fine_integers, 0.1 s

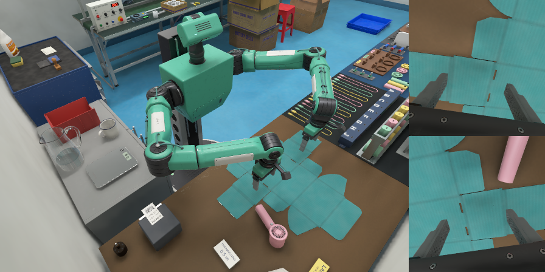R 631 -146 109, 0 4 -100, 0 -100 -4, 91. L 637 157 104, -1 -4 -100, 0 -100 4, 91. Base. Camera 912 -649 931, -55 42 -72, 65 76 -5
63084,-14621,10891,-31051,5,-26,9100,63713,15720,10379,30968,-5,-199,9100,0,0,0

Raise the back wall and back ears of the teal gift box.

67501,-14025,7666,-30943,3,-100,9100,67673,13742,7056,30824,-11,-20,9100,1,-15,-1
